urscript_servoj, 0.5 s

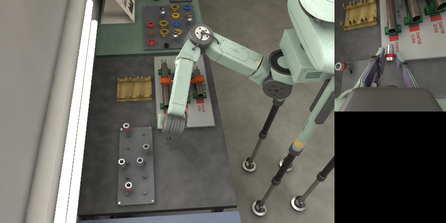R joints 26 112 -100 107 -85 112 -7, 679 58 61, 8 -63 -77, -98 8 -16, 28. Torso joints 619. Base. Camera 717 838 1165, -3 -60 -80, -100 6 -1
servoj([0.4585, 1.9554, -1.7480, 1.8634, -1.4883, 1.9524, -0.1173])
rq_move(196)
set_torso([0.619])
set_base([0.000, 0.000, 0.0000])

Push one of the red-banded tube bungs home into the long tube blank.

servoj([0.4409, 1.9902, -1.8819, 1.8621, -1.4563, 1.9775, -0.2870])
rq_move(255)
set_base([0.000, 0.000, 0.0001])
